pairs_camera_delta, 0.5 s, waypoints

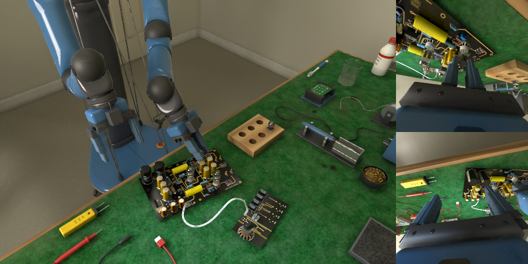R -200 40 757, 24 87 43, 74 -45 50, 94. L 10 61 858, 50 80 33, 51 -58 63, 20. Camera 678, 0 -74 -67

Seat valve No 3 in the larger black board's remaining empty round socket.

R: position x=+1 y=+0 z=+0 rotation rx=+0.1 ry=+0.0 rz=+0.0 | L: position x=-1 y=+1 z=+1 rotation rx=+0.2 ry=-0.1 rz=+0.4 grip=+15
